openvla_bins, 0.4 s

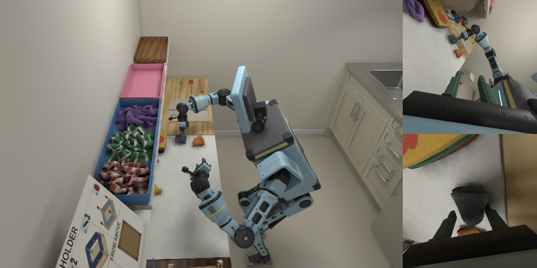R -132 23 2081, 0 95 30, -3 -30 95, 64. L -2 155 1559, 2 -39 92, 64 -70 -31, 38. Base. Camera 1348, 2 -78 -62

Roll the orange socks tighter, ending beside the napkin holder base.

128 126 126 128 128 128 174 128 128 128 128 128 128 88 128 128 128
